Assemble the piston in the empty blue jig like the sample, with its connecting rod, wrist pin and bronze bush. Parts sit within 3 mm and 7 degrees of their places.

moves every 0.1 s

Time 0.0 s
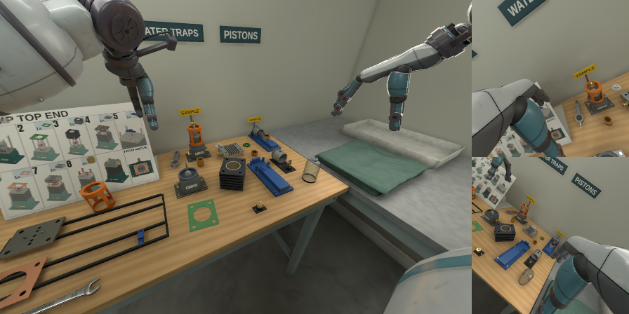C534 R589541357500600500442500582119t521486652i530630654m506630655e667564282 L434546367500600500558501418119t522514652i530370654m506370654e381528258

hold
B500497500
B500491500
B500483500
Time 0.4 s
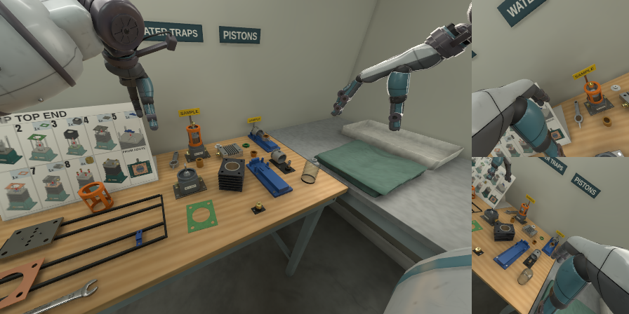C534 R589541357500600501442500582119t521486652i530630654m506630655e667564282 L434546367500600501558501418119t522514652i530370654m506370654e381528258

B500476500
B500472500
B500470500
B500472500
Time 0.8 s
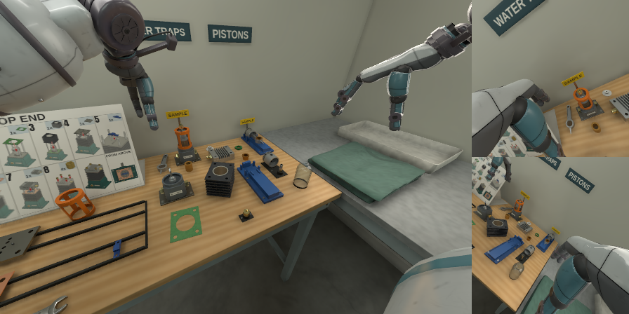C534 R589542357500600500442500582119t521486652i530630654m506630655e666564281 L434546367500600500558501418119t522514652i530370654m506370654e380528257

B500478500
B500486500
B500494500
hold
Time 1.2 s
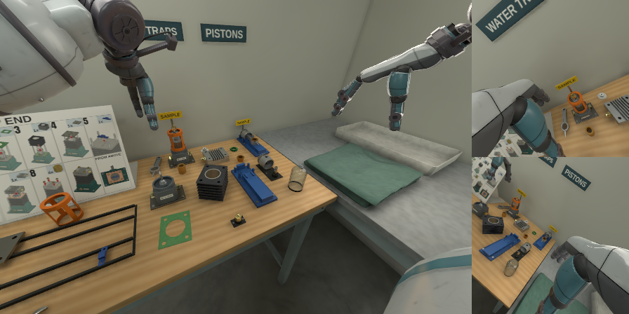C534 R589542357500600500442500582119t521486652i530630654m506630655e667564282 L433546367499600500558501418119t522514652i530370654m506370654e381528258

hold
hold
hold
hold
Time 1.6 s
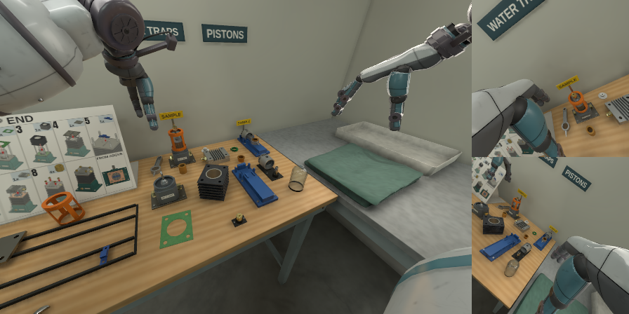C534 R589541357500600500442500582119t521486652i530630654m506630655e667564282 L433546367500600500558501418119t522514652i530370654m506370654e381528258

hold
hold
R496502502500497500500t500501500i500499500m500499500
R492506505501494501500t500504501i500496501m500495500
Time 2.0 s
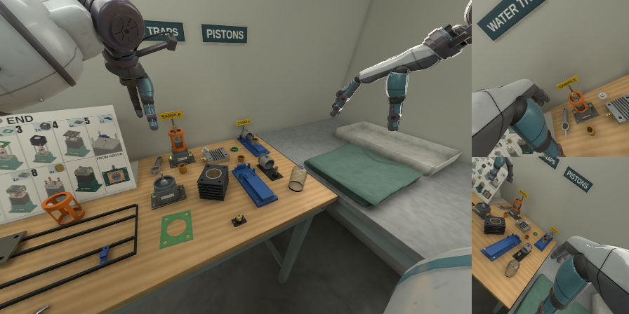C534 R588542358500600501440499580119t521487652i530628654m506630654e667564282 L434546367500600500558501418119t522514652i530370654m506370654e381528258

R485511509502490502500t500508501i500492501m500492500
R479515511503486502500t500510501i500490501m500490500
R475517513503483503500t500511500i500490500m500489500
R474517514503482503500t500510500i500490500m500489500
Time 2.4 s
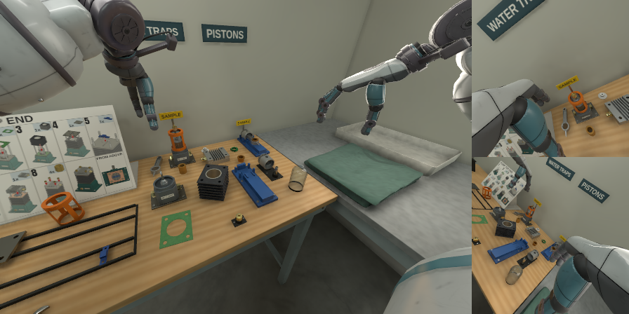C534 R578549363496600504424494564097t522500653i530616655m506617654e667564284 L433546367500600500558501418119t522514652i530370654m506370654e381528258

R474518514502482504500t500511500i500490500m500489500
R475518515502482504500t500506500i500490500m500489500
R475519515502482504500t500506500i500496500m500495500
R475519514502482504500t500505500i500497500m500496500
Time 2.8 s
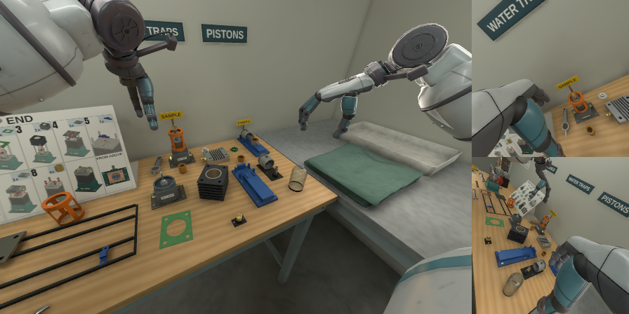C534 R567556369490599505409489541078t522508653i530606655m506606654e665562289 L434546367500600500558501418119t522514652i530370654m506370654e381528258

R475518514502482505500t500501500i500500499m500499500e494490515
R475518515501482505500t500507500i500495500m500496500e495487515
R475519515501482504500t500501500i500499500m500499500
R475519514501482504500t500505500i500496500m500498500
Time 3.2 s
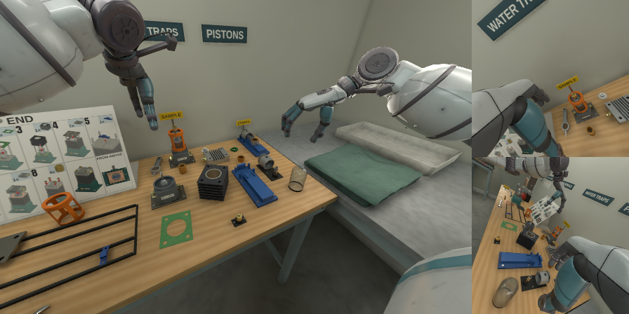C534 R555565375483598503403482514070t522513653i530603655m506604655e662557297 L433546367499600500558501418119t522514652i530370654m506370654e381528258

R475520514501482504500t500499500i500501500m500501500
R475520515500482505500
R476520515500482505500
R476521515500483504500
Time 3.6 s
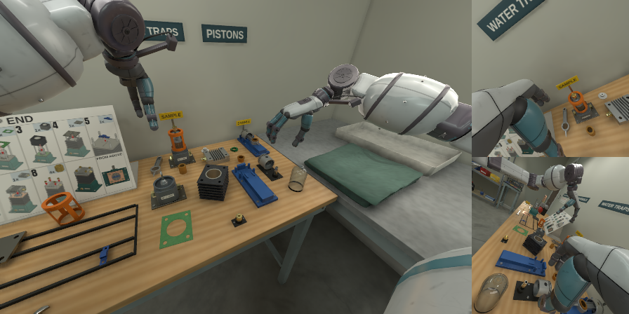C534 R544573382476597497404476487071t522512653i530604655m506604655e655550308 L433546367499600500558501418119t522514652i530370654m506370654e381528258

R477522514499483504500
R478522513499482504500
R481523512499484503500
R485522509500487502500
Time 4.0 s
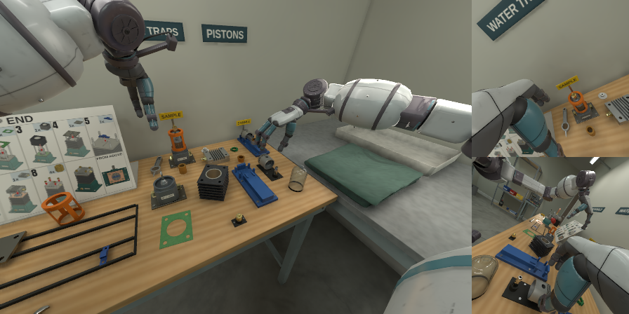C534 R535583387473595488412470464072t522512653i530604655m506604655e645541321 L433546367500600500558501418119t522514652i530370654m506370654e381528258

R492521505500491502500
R498520501500496501500
R501517500500499500500
R501512500
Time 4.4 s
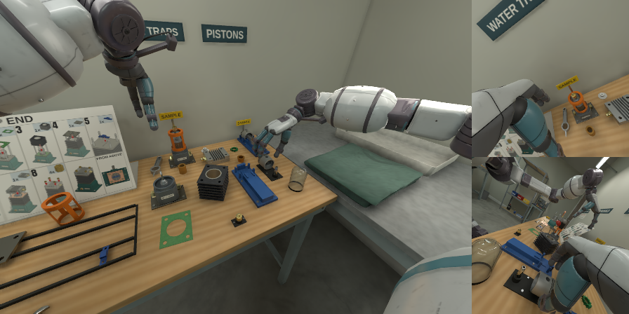C534 R533591387472595487414469459072t522512653i530604655m506604655e641540326 L433546367500600500558501418119t522514652i530370654m506370654e381528258

R500507500
hold
hold
hold
hold
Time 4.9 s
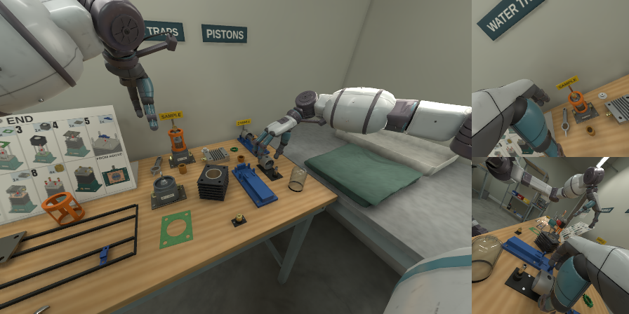C534 R533592387472595487414469459072t522512653i530604655m506604655e641540326 L433546367500600500558501418119t522514652i530370654m506370654e381528258

R498504499t500504500i500497500m500496500
R496509499t500505500i500495500m500495500
R495513499m500495500
R496512499t500504500i500495500m500495500
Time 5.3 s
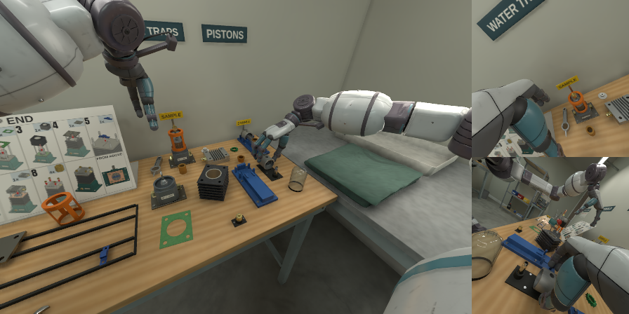C534 R532596387472595487414469459063t522517653i530600655m506599655e640540326 L433546367500600500558501418119t522514652i530370654m506370654e381528258

R497509499t500504500i500495500m500495500
R498505499i500495500m500495500
Rt500504500i500495500m500495500
Rt500499500i500495500m500495500
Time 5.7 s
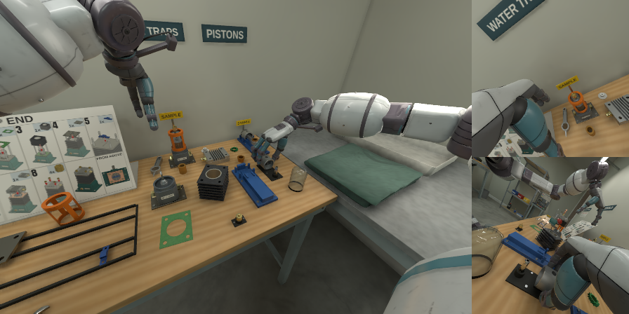C534 R531598387472595487414469459053t522520653i530593655m506593655e640540327 L433546367500600500558501418119t522514652i530370654m506370654e381528258

Ri500495500m500495500
Ri500495500m500495500
Ri500495500m500499500
Ri500494500m500501500
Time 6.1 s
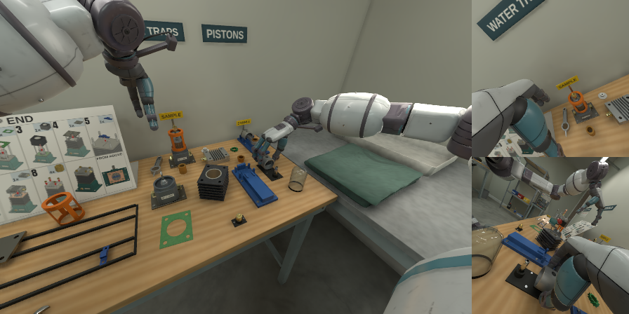C534 R531598387472595487414469459050t522518653i530588655m506589655e640540327 L433546367500600500558501418119t522514652i530370654m506370654e381528258

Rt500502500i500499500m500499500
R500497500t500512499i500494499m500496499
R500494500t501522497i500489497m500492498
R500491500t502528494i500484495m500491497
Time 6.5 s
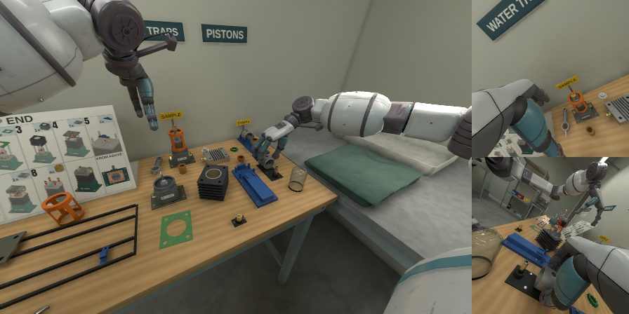C534 R531596386472595487414469459046t521521653i530586655m506588654e640540326 L433546367500600500558500418119t522514652i530370654m506370654e381528258

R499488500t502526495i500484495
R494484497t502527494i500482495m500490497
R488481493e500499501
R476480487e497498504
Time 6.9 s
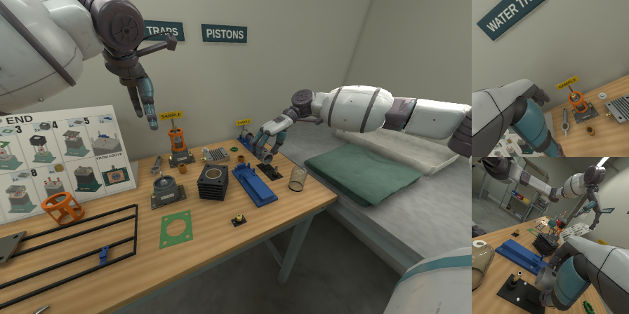C534 R527589384472595487414469459045t522521653i530586654m506587654e640539326 L433546366500600500558500418119t522514652i530370654m506370654e381528258

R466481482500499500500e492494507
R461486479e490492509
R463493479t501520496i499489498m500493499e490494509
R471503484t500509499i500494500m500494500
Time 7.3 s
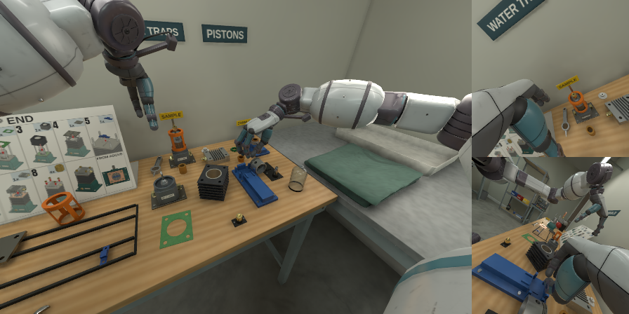C534 R512585376473595487415470458004t523548648i529568650m506577652e636537330 L433546367500600500558500418119t522514652i530370654m506370654e381528258

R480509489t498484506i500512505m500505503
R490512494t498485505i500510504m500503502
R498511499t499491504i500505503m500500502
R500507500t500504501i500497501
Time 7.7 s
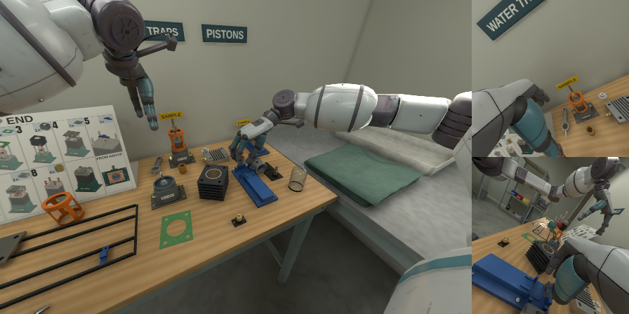C534 R508589373473595486415469458020t521537653i530576655m506578654e634536332 L433546367500600500558500418119t522514652i530370654m506370654e381528258

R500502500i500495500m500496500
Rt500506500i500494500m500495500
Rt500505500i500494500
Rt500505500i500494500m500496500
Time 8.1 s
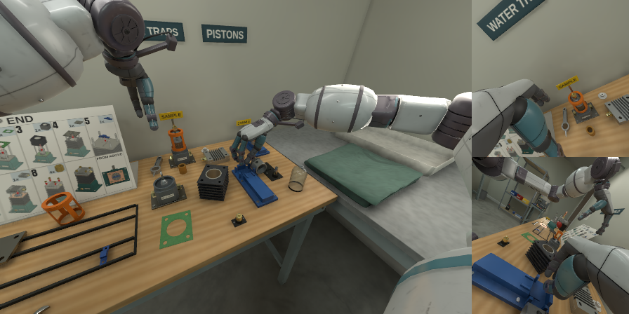C534 R508589373472595486415469458006t522544653i530569655m506572654e634536332 L433546367500600500558501418119t522514652i530370654m506370654e381528258

Rt500504500i500494500m500495500
Rt500505500m500495500
Rt500505500m500495500
R500499500t500499500i500505500m500501500
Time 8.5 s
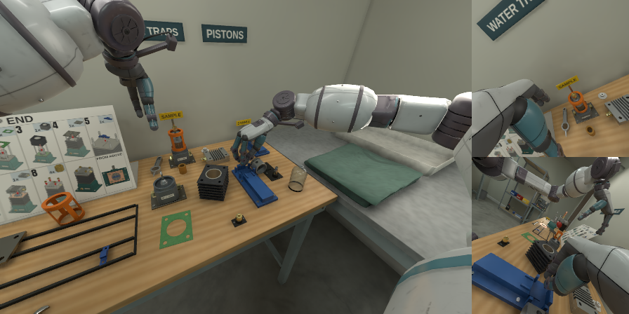C534 R508589373472595487415469458000t522549654i530565655m506567654e634536332 L433546367500600500558501418119t522514652i530370654m506370654e381528258

R500496500t500494500i500506499m500506500
R500492500500502500500t500491500i500512501m500510500
R501492500501508499500t500489500i500512500m500511500
R502494500502513498500t500489500i500513500m500511500
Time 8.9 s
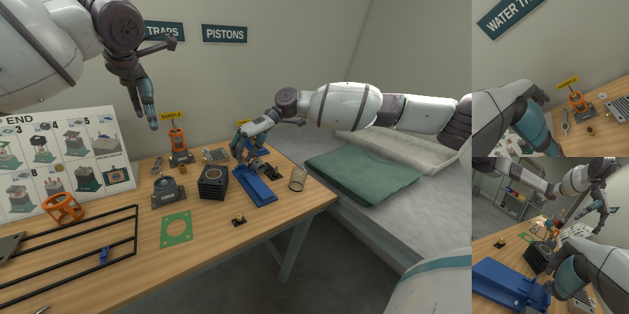C534 R508587374473596490411471465019t522539654i530578655m506578654e636537330 L433546367500600500558500418119t522514652i530370654m506370654e381528258

R504495500503516497500t500488500i500511499m500511500
R505496500503517497500t500488500i500511500m500511501
R505497501502518497500t500488500i500511500m500512500
R505497502502518497500t500488500i500511500m500511500
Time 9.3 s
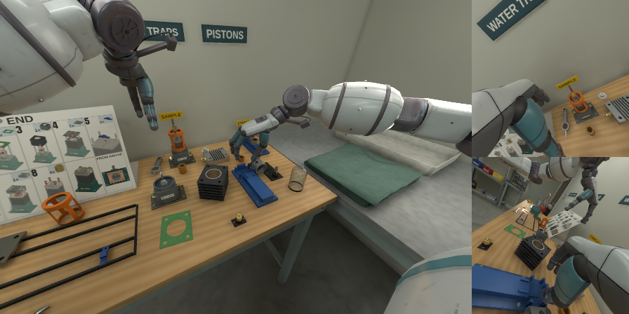C534 R510585375476597500404476488047t522524654i530592655m506592655e643540324 L433546367500600500558500418119t522514652i530370654m506370654e381528258

R505498502502517497500t500488500i500511500m500511500
R505498501502517497500t500490500i500510500m500509500
R505498502502518497500m500506500
R505498502502517496500
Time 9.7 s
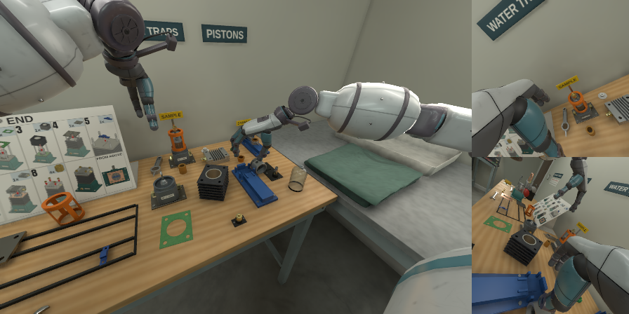C534 R512584376482598508403481514069t521513654i530603655m506603655e647543319 L433546367500600500558500418119t522514652i530370654m506370654e381528258

R505499502501517496500
R504500502501518497500
R505500502501518497500
R505500502500517496500
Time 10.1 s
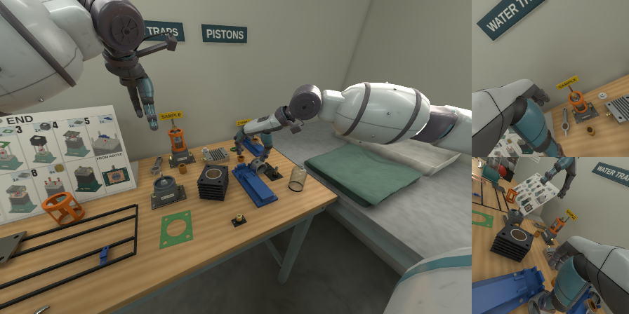C534 R515584377490599513409486539070t521513654i530603655m506603655e649544317 L433546367500600500558500418119t522514652i530370654m506370654e381528258

R505500503500517496500
R504501503500518496500
R504501503500518496500
R504501503499517496500
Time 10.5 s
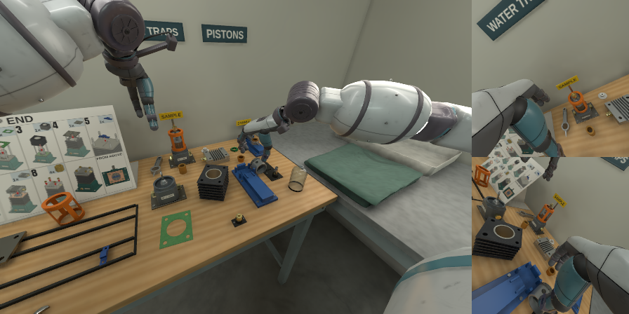C534 R517585379499599513422491562070t521513654i530603655m506603655e648543318 L433546367500600500558501418119t522514652i530370654m506370654e381528258

R504501503499517496500
R505502503499518496500
R504503503499517496500
R503503503499516496500e488491513
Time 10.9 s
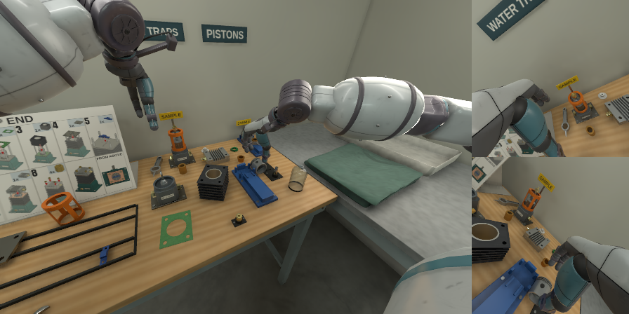C534 R520585380507599511440496580070t521513654i530603655m506603655e644539322 L433546367500600500558501418119t522514652i530370654m506370654e381528258

R502504502499515497500
R502504501498512497500
R501502501499508498500
R500502500500505499500
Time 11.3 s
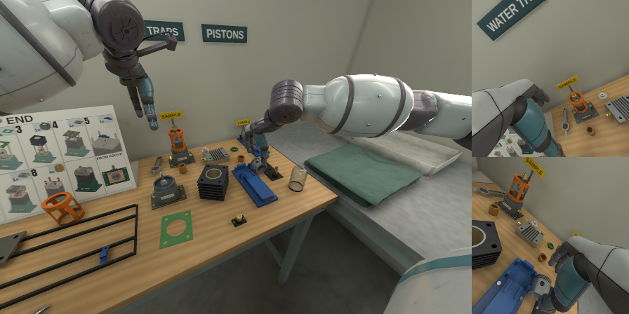C534 R521587380511599507454499589070t521513654i530603655m506603655e640535326 L434546367500600500558501418119t522514652i530370654m506370654e381528258

R500501500500502499500
R500500500
hold
hold
hold
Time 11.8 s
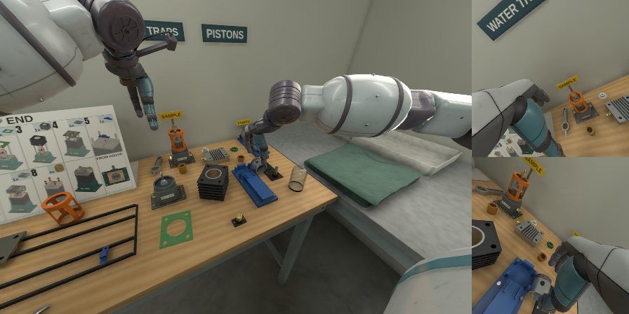C534 R521587380512599507455499589070t521513654i530603655m506603655e639535327 L433546367500600500558501418119t522514652i530370654m506370654e381528258

R502507500t500505500i500497500m500496500
R504515501499500500500t500507500i500495500m500495500
R504519501m500495500
R503517501t500504500i500495500m500495500
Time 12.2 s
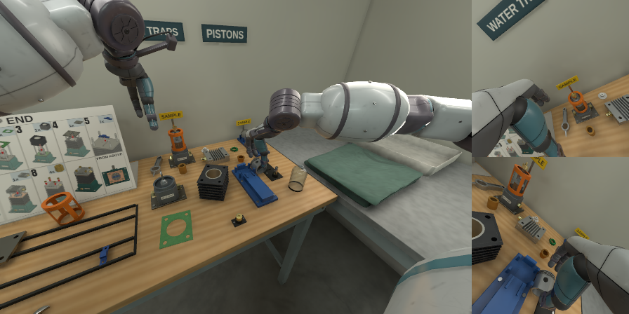C534 R522593381512599506455500589059t522519654i530599655m506598655e640536326 L433546367500600500558501418119t522514652i530370654m506370654e381528258

R501513500t500503500i500495500m500495500
R500507500500501500500t500503500i500495500m500495500
R500502500t500504500i500494500m500495500
Rt500504500i500494500m500495500
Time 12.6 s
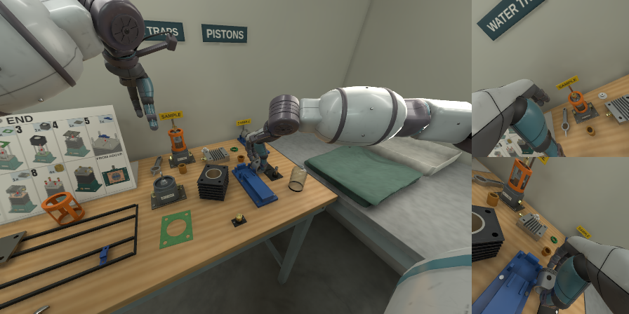C534 R522596381512599506456500590049t522523654i530592655m506592655e640537326 L433546367500600500558501418119t522514652i530370654m506370654e381528258

Rt500504500i500494500m500495500
Rt500505500i500494500m500495500
Rt500504499i500497499m500499499
Rt501514497i500492498m500497498
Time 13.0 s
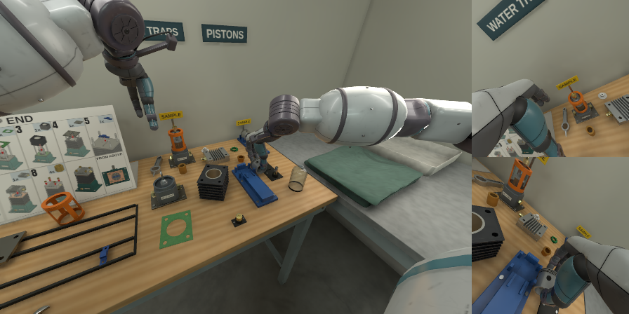C534 R522596381512599506456500590044t522524654i530588655m506589654e640537326 L433546367500600500558501418119t522514652i530370654m506370654e381528258

Rt501524494i500486496m500494497
R500497500t502525494i500483496m500492498
R500493500t501519495i500484496m500492498
R500490500m500492499
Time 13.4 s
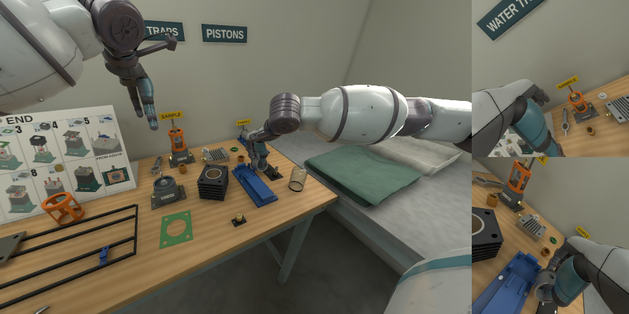C534 R522594381512599506456500590029t522534652i530582654m506584653e640537326 L433546367500600500558500418119t522514652i530370654m506370654e381528258

R500488500500500501500t502519495
R500483500498500504500t502520495i499486496
R499478499496500508500
R494473497494500511500
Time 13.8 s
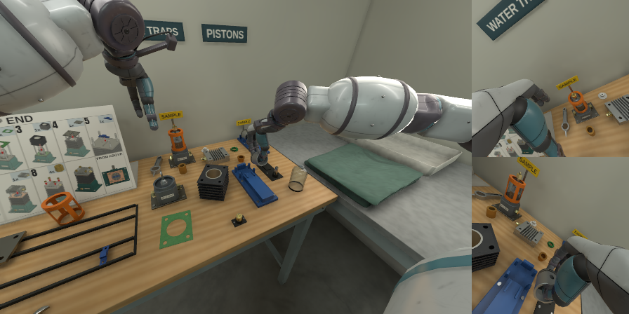C534 R521586380504600502456500590028t522534652i530582654m506584654e642537324 L433546367500600500558500418119t522514652i530370654m506370654e381528258

R488471494493500513500
R481478491493501514500
R479491489494501513500
R482504491495500511500
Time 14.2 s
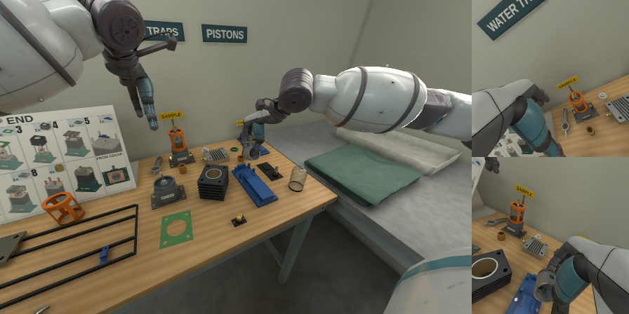C534 R513579376485599492456500590028t522534652i529582654m505584654e643537323 L433546367500600500558500418119t522514652i530370654m506370654e381528258

R488512494495500509500
R495514497497500506500m501493498
R499512499499500503500
R500506499
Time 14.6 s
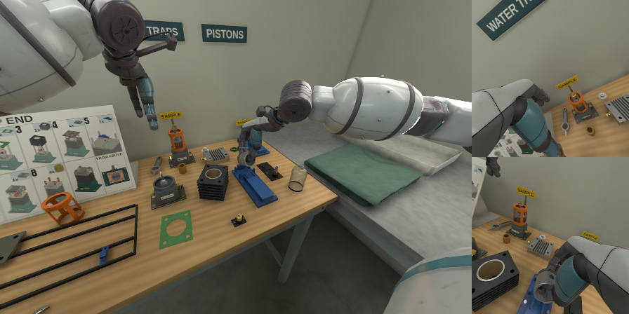C534 R510584374478597489456501590028t522534652i529582654m506583654e644539322 L433546367500600500558501418119t522514652i530370654m506370654e381528258

hold
hold
hold
hold
R500500500502501500500
